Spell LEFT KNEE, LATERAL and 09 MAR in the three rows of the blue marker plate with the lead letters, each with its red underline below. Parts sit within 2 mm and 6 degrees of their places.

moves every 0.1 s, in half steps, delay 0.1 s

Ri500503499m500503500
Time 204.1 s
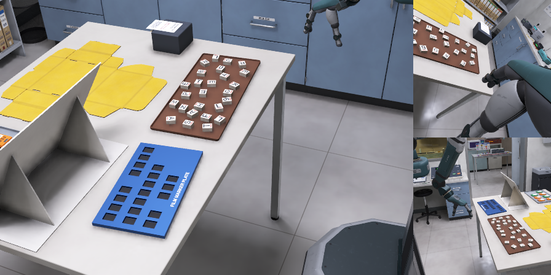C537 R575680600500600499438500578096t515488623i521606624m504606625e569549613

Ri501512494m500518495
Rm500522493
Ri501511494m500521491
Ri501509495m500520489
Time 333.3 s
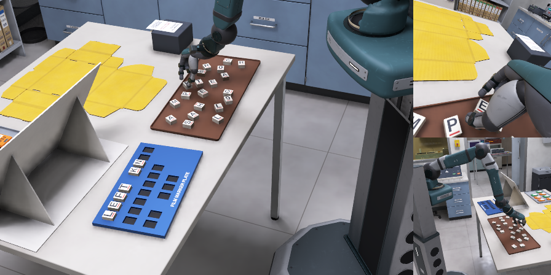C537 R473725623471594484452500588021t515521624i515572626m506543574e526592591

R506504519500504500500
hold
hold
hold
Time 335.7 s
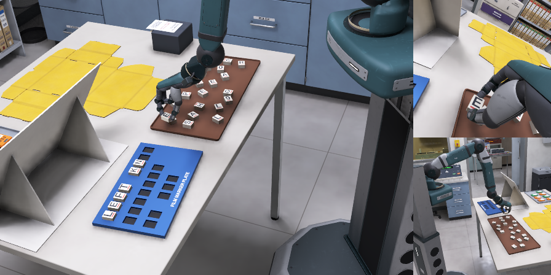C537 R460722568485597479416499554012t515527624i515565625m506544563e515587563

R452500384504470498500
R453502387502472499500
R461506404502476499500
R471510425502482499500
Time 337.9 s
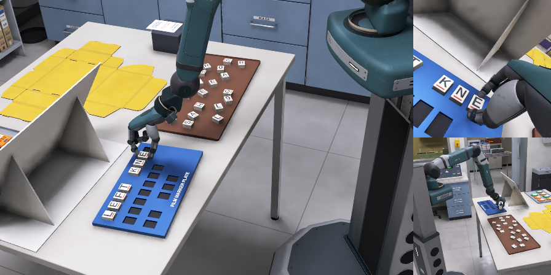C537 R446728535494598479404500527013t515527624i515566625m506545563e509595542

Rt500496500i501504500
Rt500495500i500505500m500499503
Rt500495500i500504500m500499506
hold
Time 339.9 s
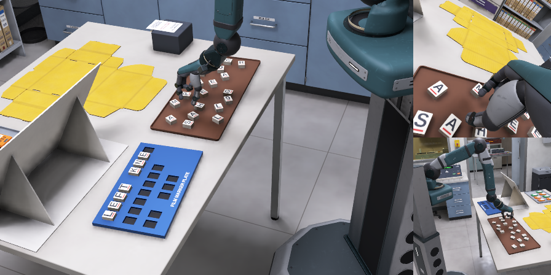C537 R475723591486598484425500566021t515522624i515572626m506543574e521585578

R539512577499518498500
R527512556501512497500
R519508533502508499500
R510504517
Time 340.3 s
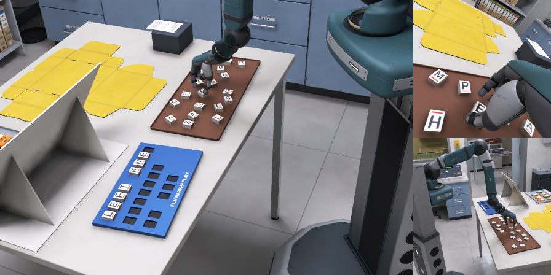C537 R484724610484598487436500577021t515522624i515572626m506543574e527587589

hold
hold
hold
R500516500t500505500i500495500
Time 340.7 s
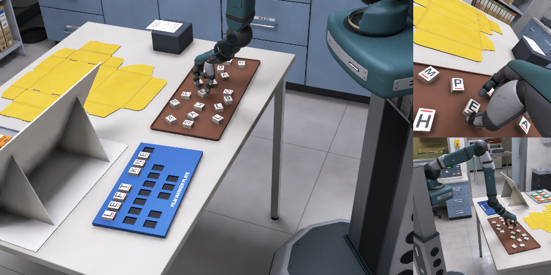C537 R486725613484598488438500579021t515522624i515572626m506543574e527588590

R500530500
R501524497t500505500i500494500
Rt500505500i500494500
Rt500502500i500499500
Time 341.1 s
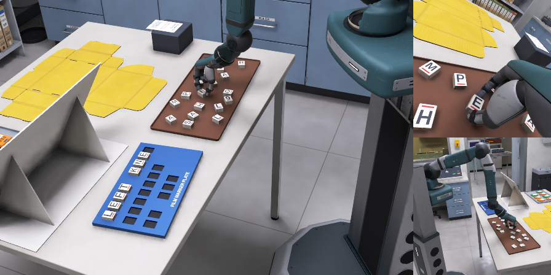C537 R486730613484598488438500579015t515526624i515568626m506543574e526592591

R500496500t500504499i500495499
R498476501t500509497i501490497m500500497
R497456497500500500500t501513496i502486495
R491464480500494500500i502487496m500500497
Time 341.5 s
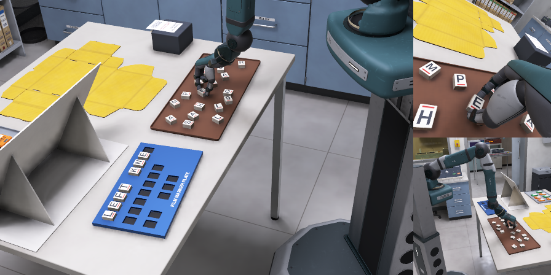C537 R486728613484598488438500579013t515527624i515566626m506543573e527590590

R479482459500490500500t501514497i502487497m500500497
R464494435499482498500m500500497
R451496417501476497500m500500497
R446496404500474500500
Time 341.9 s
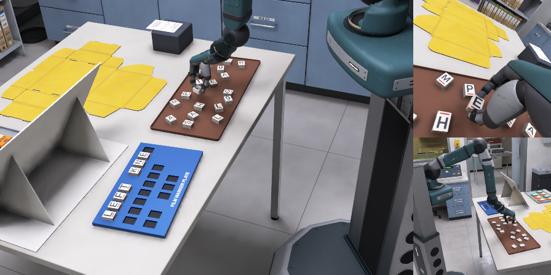C537 R482722605485598486432500574012t515528624i515565626m507543569e525585584

R440498397500474500500i502486496m500500497
R439500394500472500500
R440500391500472500500m500500497
R438500388500472500500
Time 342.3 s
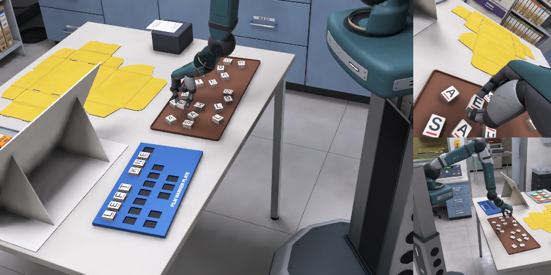C537 R470722584489598485419500558012t515528624i516565626m507543566e518585571

R439500385500472500500
R440500387500472500500m500501498
R443502390500474500500
R453508407500478500500
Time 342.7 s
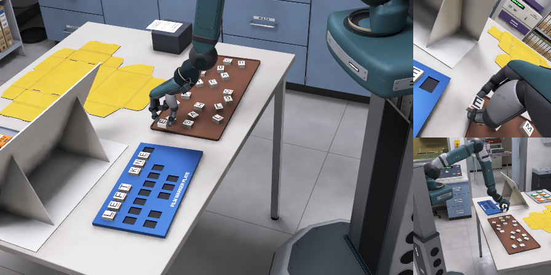C537 R457722560493598483408500540012t515528624i516565626m507544564e513586556

R464512426501484502500
R478510451499490503500
R490506474500496500500
R497502488500498500500
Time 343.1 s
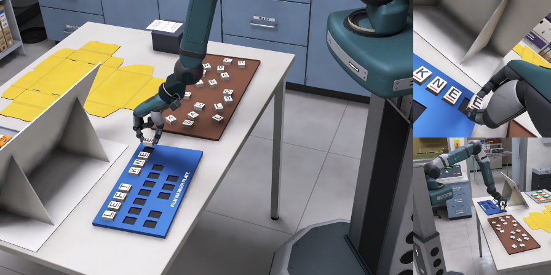C537 R449724545495598483404500529012t515528624i516565626m507544563e511590547

hold
hold
hold
R500508500498502501500
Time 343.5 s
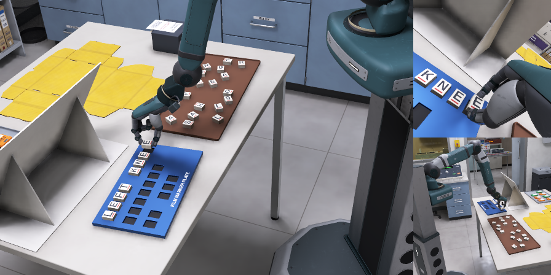C537 R449725543495598483404500527012t515528624i516565626m507544563e510591546

R503516501
R503514501
R500508500
R500506500
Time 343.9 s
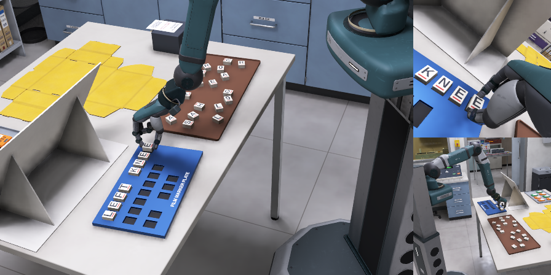C537 R449727543495598483404500528012t515528624i516565626m507544563e510593546

R500508500
R500506500
hold
hold
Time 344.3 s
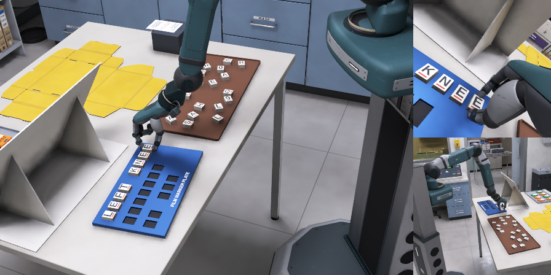C537 R449728543495598483404500528012t515528624i516565626m507544563e509594546

Rt501506498i501493498
Rt500499500i500499500
Rt500498500i500502500
Rt500496500i500504500
Rt500494500i500507500m500499503
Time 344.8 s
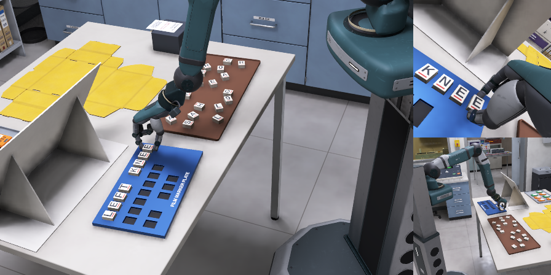C537 R449728543494598483404500528015t515526624i515567626m507544563e509594546

Ri500505500m500499506
Rt500497500
Ri500500499m500500506
R500492500m500500506
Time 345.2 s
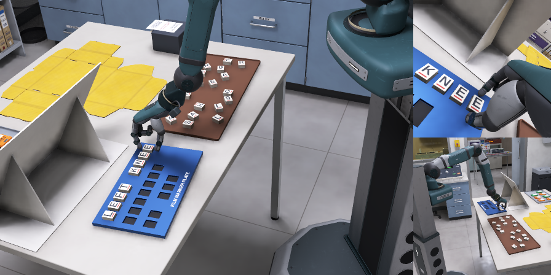C537 R449728543495598483404500528022t515521624i515573626m507543568e509594546

R500474500
R510470513498506501500t500501500
R528480538495516502500
R553492564490526507500
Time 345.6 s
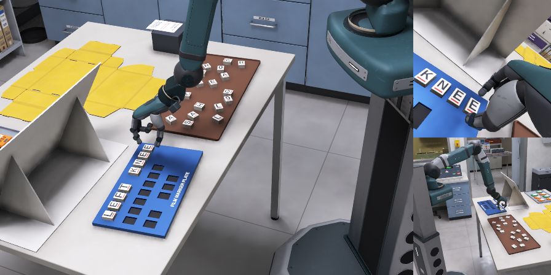C537 R450724544494598482405499530022t515521624i516572625m507543573e511590547

R575496587487538510500
R591498599485546511500
R599500602483548512500m499500501
R600502600484550514500
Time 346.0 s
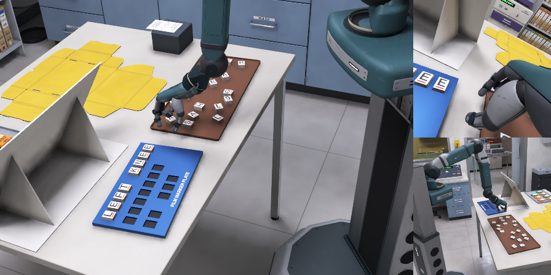C537 R464723560482595476416497554021t515522624i516572625m507543574e513587558

R600504595485550516500
R598504585485550516500
R594506576485548516500
R579508563489540514500
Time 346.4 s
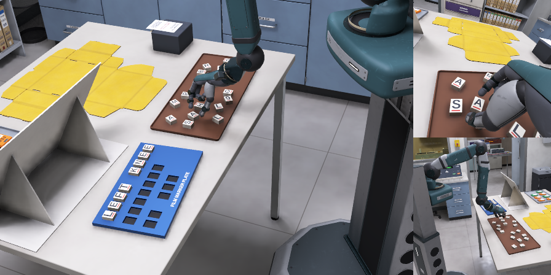C537 R485723580462589475442498581021t515522624i516572625m506543574e517590574

R562514549492532512500
R541514532495522509500
R524510520496514506500
R513506509
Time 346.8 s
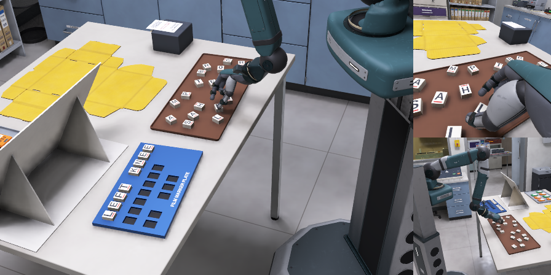C537 R498725590448583480463500593021t515522624i516572625m506543574e521597586

hold
hold
hold
R498516501t500505500i500490500
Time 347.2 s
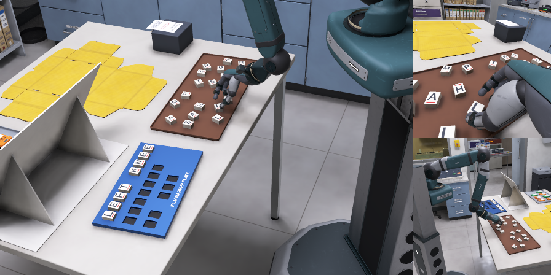C537 R499725591447582481466500594021t515522624i516572625m506543574e522598587

R498530501
R500524500i500496500
Rt500501500i500499500
Rt500504499i500496499m500500499
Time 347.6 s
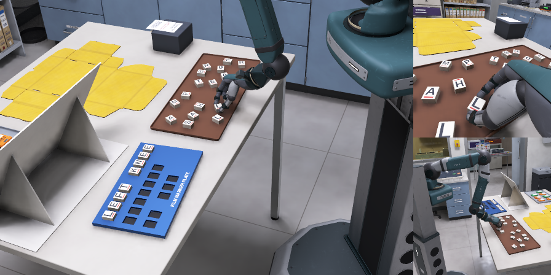C537 R499730591447582481466500594015t515525624i516566625m506543574e521603588

R500496500t501509498i501490498m501500497
R500476500
R499458498t500504499i500495499m500500497
R491464484501494497500m500500497
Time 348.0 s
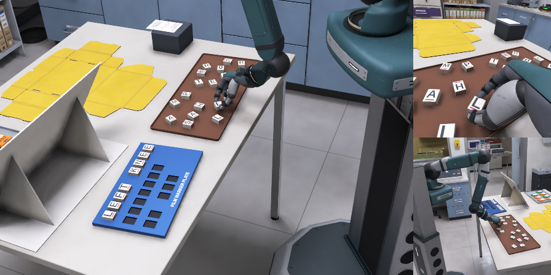C537 R499726591447582481466500594013t515526624i516565625m507543572e521601588

R481482467501488497500t500505499m500500497
R464492446501480497500m500500497
R453494429503474497500
R448496418503470497500m500500497
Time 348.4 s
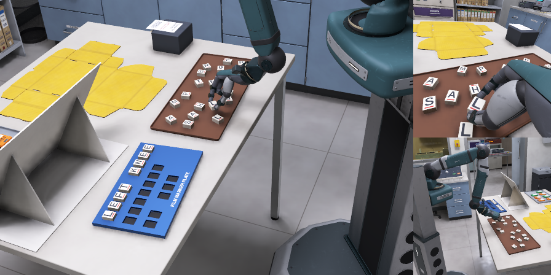C537 R495723585450583477457500591014t515525624i515565625m507543568e519594581

R444498411503468497500t501507499i501494499
R438498407503468497500t501508498i502493498m500501497
R437498404503468497500t501509498i502491497
R437500399503468497500t501510498i502490497m500501498
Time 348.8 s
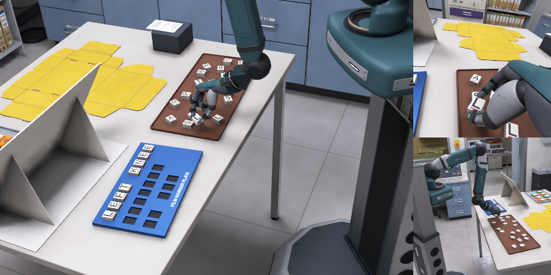C537 R482722564460586467435499576013t515526624i516565625m507544565e514592566

R436500393503468497500t501511498i501489497
R436498388504468498500t501512497
R436498382504468498500t501513497i501488497
R434498374504468498500
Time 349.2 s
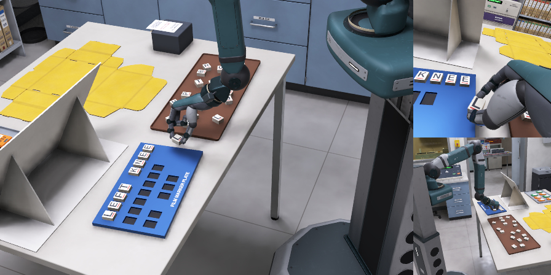C537 R468722541471587461419499558013t515526624i516565625m507545563e511590549

R433498366504468498500t501512497i502487496
R436498360504468498500
R440498354504468498500
R443500350504470498500
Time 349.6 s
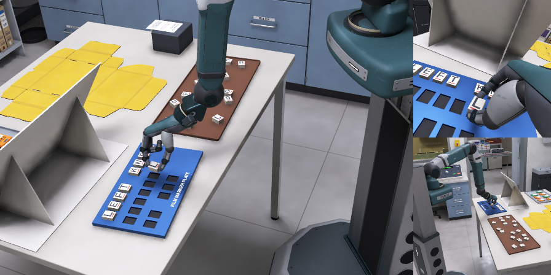C537 R456722515481589458408499540013t515526624i516564625m507545563e511591531

R450502351504472498500
R462506372502476499500
R473510400503482501500
R482508436501488502500
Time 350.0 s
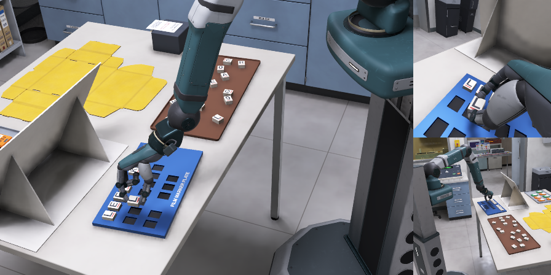C537 R445723482492590458402499518013t515526624i516564625m507545563e513596516

R491504467
R498502486t501510498i501490497m500501499
Rt501506499i501494499
R500500500500500500500t501505499i500495499m500500501
